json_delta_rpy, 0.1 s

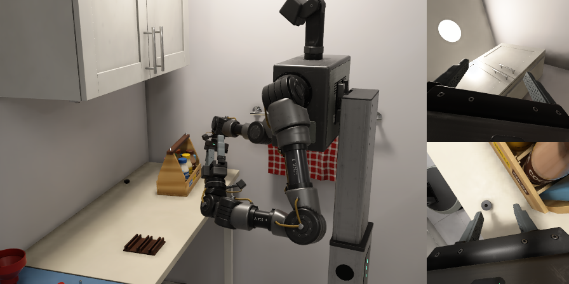R 613 -365 74, 5 33 -94, 99 -16 0, 60. L 304 239 378, 26 -59 76, 56 -55 -62, 110. Base. Camera -344 1582 824, 42 -86 -28, -90 -44 -1

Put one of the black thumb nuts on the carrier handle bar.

{"right": {"position": {"x": -6.5, "y": 5.5, "z": -2.4}, "rotation": {"roll": 0.1, "pitch": -0.5, "yaw": -1.0}}}
